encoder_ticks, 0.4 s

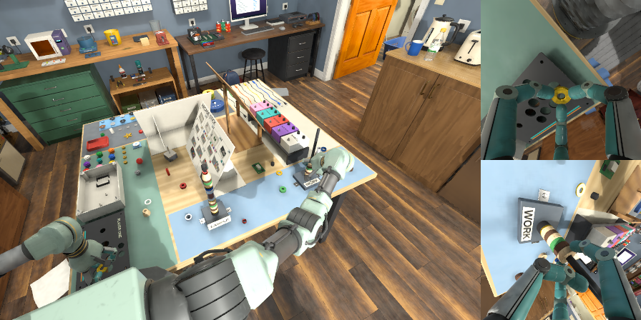R joints 24 48 46 52 65 -88 -19, 440 -786 118, 63 -16 -76, 74 -20 65, 38, tips 0 29 102, 22 12 147, -24 13 148. L joints 63 31 -83 115 104 -114 105, 404 108 82, 0 1 -100, -97 25 0, 25, tips 0 21 132, 18 -9 132, -18 -9 132. Torso joints 418. Base. Camera -76 -236 857, 66 -27 -70, -42 -91 -5
2325,2598,2571,2636,2786,1044,1827,38,0,29,102,22,12,147,-24,13,148,2769,2402,1099,3358,3226,754,3242,25,0,21,132,18,-9,132,-18,-9,132,418,0,0,2048

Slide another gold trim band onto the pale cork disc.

2326,2598,2571,2636,2786,1044,1827,49,0,29,102,30,17,147,-30,16,147,2769,2402,1099,3358,3226,754,3242,10,0,18,131,10,-5,127,-12,-7,128,418,0,0,2048
